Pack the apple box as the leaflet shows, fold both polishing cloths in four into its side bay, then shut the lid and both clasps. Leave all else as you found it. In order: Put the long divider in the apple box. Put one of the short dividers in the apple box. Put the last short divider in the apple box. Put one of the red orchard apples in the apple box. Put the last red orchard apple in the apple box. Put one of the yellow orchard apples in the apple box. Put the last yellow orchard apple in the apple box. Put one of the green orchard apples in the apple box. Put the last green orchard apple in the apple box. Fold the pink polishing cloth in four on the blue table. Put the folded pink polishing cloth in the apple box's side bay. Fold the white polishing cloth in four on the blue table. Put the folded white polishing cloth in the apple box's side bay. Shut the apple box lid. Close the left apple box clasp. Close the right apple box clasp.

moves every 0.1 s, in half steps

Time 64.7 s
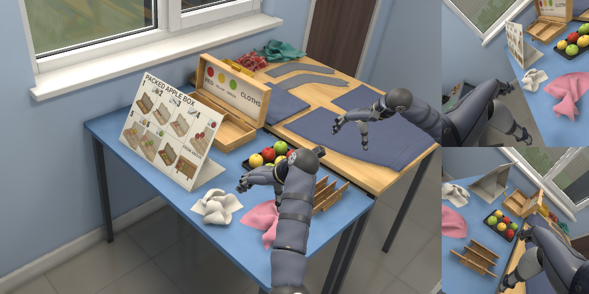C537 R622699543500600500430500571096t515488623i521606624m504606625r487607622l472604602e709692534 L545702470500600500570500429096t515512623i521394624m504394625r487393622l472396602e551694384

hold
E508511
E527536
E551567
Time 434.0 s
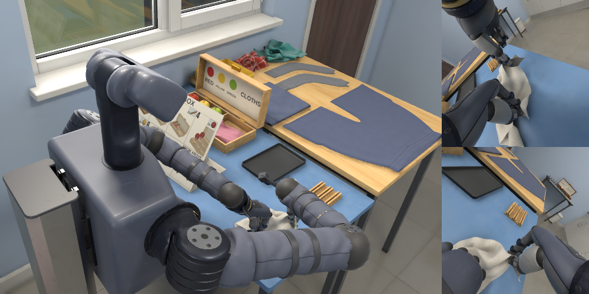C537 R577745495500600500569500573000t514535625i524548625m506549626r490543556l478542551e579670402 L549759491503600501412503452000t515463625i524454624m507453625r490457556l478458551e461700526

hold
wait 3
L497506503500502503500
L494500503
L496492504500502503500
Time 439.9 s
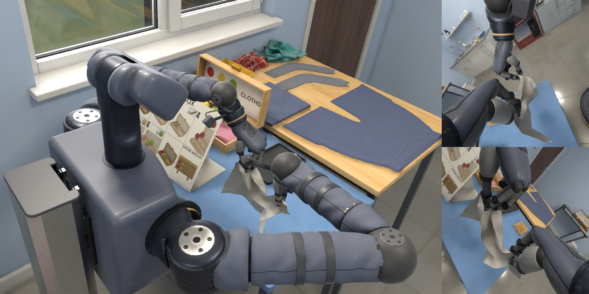C537 R556702470500600500536500593000t514535625i524548625m506549626r490543556l478542551e584643376 L534693491500600500414500552000t514463625i524453624m507453625r490457556l478458551e447656546

hold
hold
hold
hold
R497498500
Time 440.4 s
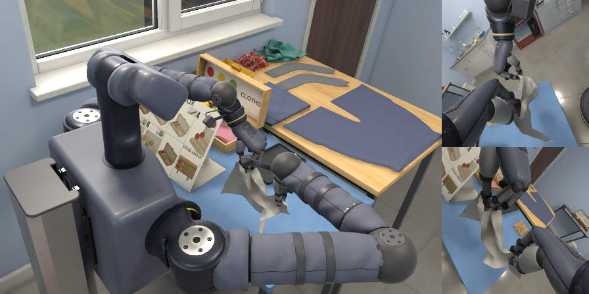C537 R556702470500600500536500593000t514535625i524548625m506549626r490543556l478542551e584643376 L534693491500600500414500552000t514463625i524453624m507453625r490457556l478458551e447656546

hold
hold
hold
hold
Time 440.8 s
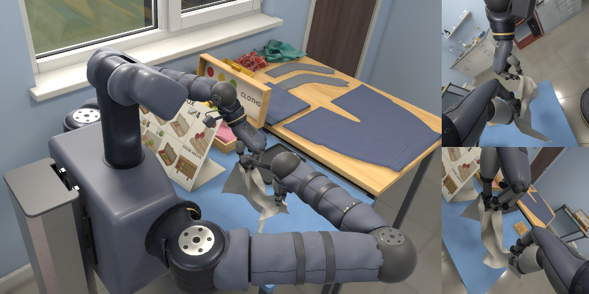C537 R556702470500600500536500593000t514535625i524548625m506549626r490543556l478542551e584643376 L534693491500600500414500552000t514463625i524453624m507453625r490457556l478458551e447656546

hold
R500500500
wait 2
R500506494500502500500 L496506501500502500500
R502512490500506500500 L490514501
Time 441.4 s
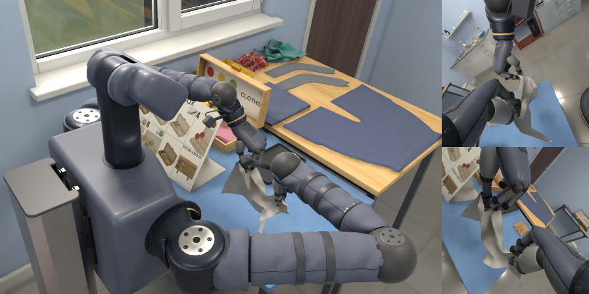C537 R556702470500600500536500593000t514535625i524548625m506549626r490543556l478542551e584643375 L533693491500600500415500552000t514463625i524453624m507453625r490457556l478458551e446656547

R502514487500506500500 L487518501500504500500
R501514486500506500500 L487518501
R502518487500506500500 L489520500500502500500
R502522490500506500500 L490524501500502500500
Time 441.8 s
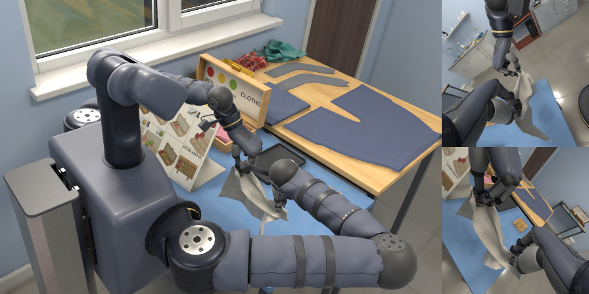C537 R556706467500600500541500591000t514535625i524548625m506549626r490543556l478542551e585645374 L531697492500600500416500554000t514462625i524453624m507453625r490457556l478458551e444658547

R502530493 L493532501
R502538496 L496540501500502500500
R500546497 L497544500
R500548500 L499548501
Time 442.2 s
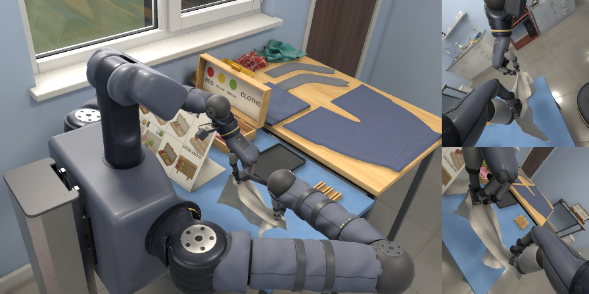C537 R557713466500600500542500591000t514535625i524548625m506548626r490543556l478542551e585650374 L530705492500600500416500555000t514462625i524453625m507453625r490457556l478458551e442662547

R503548503 L503548503
R507544505500502500500 L505546509
R514540512 L514540515
R519534518 L520536522
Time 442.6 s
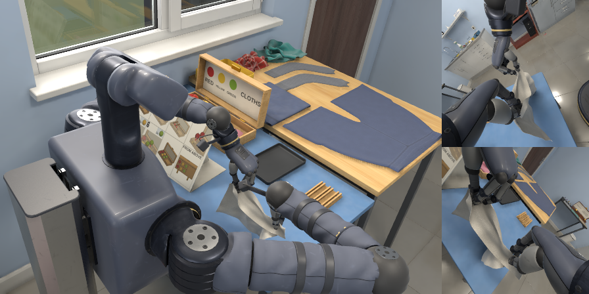C537 R558723468500600500543500590000t514535625i524548625m506548626r490543556l478542551e585656376 L531715493500600500416500555000t514462625i524453625m507453625r490457556l478458551e442667546

R524530524500502500500 L526534528500502500500
R527526527 L528532534e514506498
R527524530500502500500e499506525 L530530535501502499500
R527524530500504500500 L531528534501502499500
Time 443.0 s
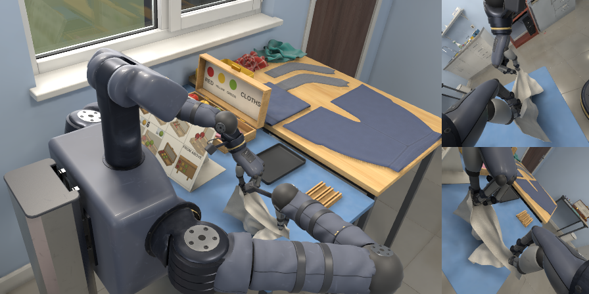C537 R563729473500600499544501590000t514535625i524548625m506548626r490543556l478542551e585658380 L537722500500600500417500556000t514462625i524453625m507453625r490457556l478458551e445669545

R528524528 L530528532
R528526528501502499500 L531528534500502500500
R528524528501502499500 L531528534
R528522528500504500500 L530526532500502500500
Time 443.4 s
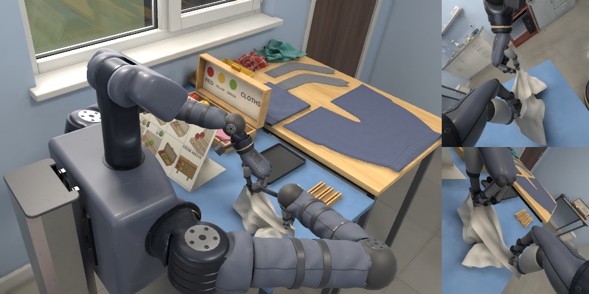C537 R569734479500600500546500589000t514535625i524548625m506548626r490543556l478542551e584661385 L544729507500600500418500557000t514462625i524453624m507453625r490457556l478458551e450673544

R528520528 L528524534501502499500
R527516530501502499500 L528522534501502499500
R527514530501504499500 L530520532500502500500
R528512528 L530518532500504500500
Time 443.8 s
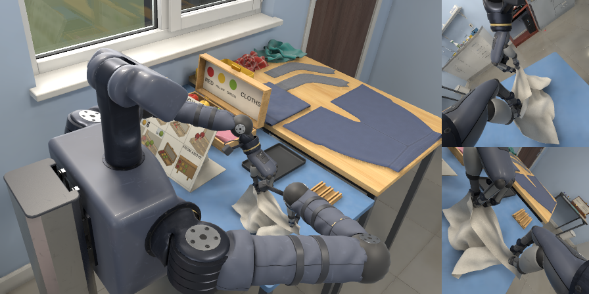C537 R575738486500600500548500587000t514535625i524548625m506548626r490543556l478542551e583663390 L550734513500600500419500559000t514462625i524453624m507453625r490457556l478458551e455676541

R528512528500504500500 L530518532
R527514527 L530518532501502499500
R527514527501504499500 L530518532501502499500
R526512528 L530518532
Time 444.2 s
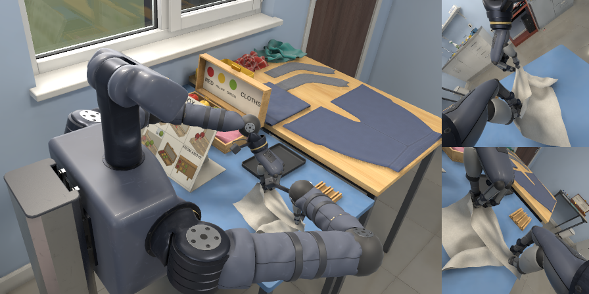C537 R580742492500600500551500586000t514535625i524548625m506548626r490543556l478542551e582665396 L557738520500600500420501560000t514462625i524453624m507453625r490457556l478458551e461678538

R527512530500504500500 L530518532501502501500
R528512528 L531518534501504501500e543500479
R528514528500502500500 L531518534
R527514527501504499500 L530518532501502499500
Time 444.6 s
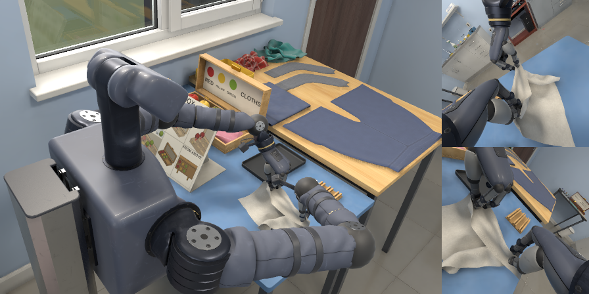C537 R586745498499600499552501585000t514535625i524548625m506548626r490543556l478542551e580667402 L564742528500600500421500562000t514462625i524453625m507453625r490457556l478458551e470679534

R526512528501504499500 L530518532501502499500
R524510527 L527518530501502499500
R518506516500502500500 L515510519500502500500
hold
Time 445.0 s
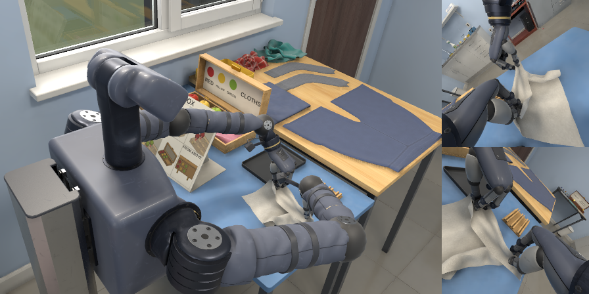C537 R591747503499600500554501584000t514535625i524548625m506548626r490543556l478542551e578669407 L569745533500600500422500563000t514462625i524453624m507453625r490457556l478458551e479681527

L501498501
hold
R501500499
hold
